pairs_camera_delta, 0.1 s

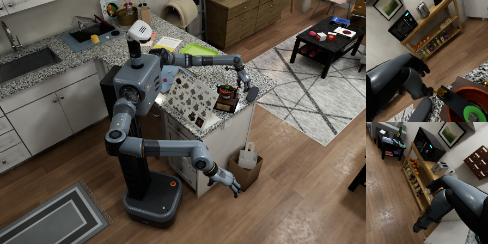R 177 284 1251, 2 70 72, 97 16 -18, 96, tips 16 -13 122, 29 106 123, 6 107 124, -18 107 121. L 427 -242 2054, 2 70 71, -63 -55 56, 41, tips 13 -21 123, 26 -78 124, 6 -78 124, -13 -40 67. Base. Camera 1494, -2 -70 -71

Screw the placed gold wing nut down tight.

R: position x=+0 y=+0 z=-1 rotation rx=+0.0 ry=+0.1 rz=-0.1 thumb thumb_x=+0 thumb_y=+1 thumb_z=+0 index index_x=+0 index_y=+1 index_z=+0 ring ring_x=+0 ring_y=+0 ring_z=+0 | L: position x=-2 y=+0 z=-1 rotation rx=+0.0 ry=+0.0 rz=+0.0 grip=-2 thumb thumb_x=+3 thumb_y=-3 thumb_z=+0 index index_x=+0 index_y=+0 index_z=+0 middle middle_x=+0 middle_y=+0 middle_z=+0 ring ring_x=+0 ring_y=+0 ring_z=+0
